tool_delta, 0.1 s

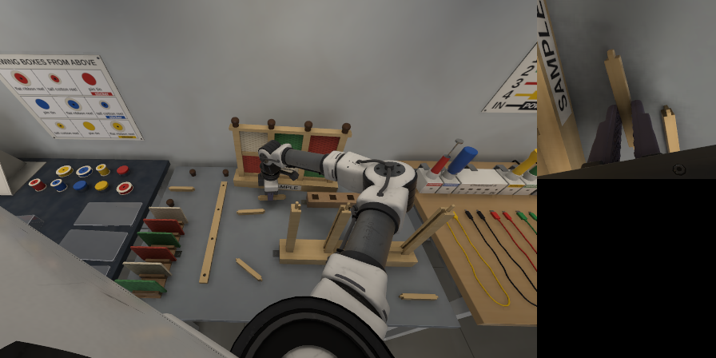R 7 683 528, 0 100 0, 5 0 -100, 13. Base. Head 26 48. Camera 1453, 0 74 67, 100 0 0

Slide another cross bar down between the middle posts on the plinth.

R521521462500500501487 B500500500
